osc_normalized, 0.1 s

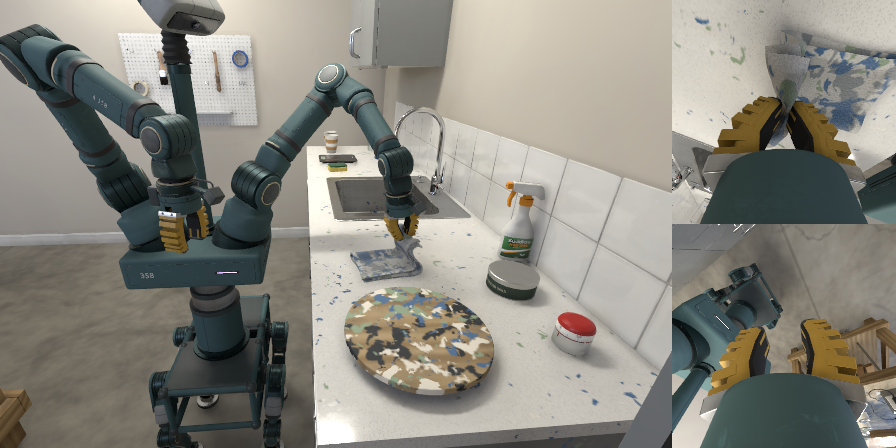R 401 90 185, 0 0 -100, 94 -34 0, 38. L 214 576 92, -4 19 -98, 16 -97 -20, 5. Camera 1010 323 486, -91 8 -41, 9 100 1

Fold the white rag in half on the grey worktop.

[0.000, 0.000, 0.000, 0.000, 0.000, 0.000, 0.17, 0.017, -0.084, -0.028, 0.039, 0.008, -0.001, 0.92]
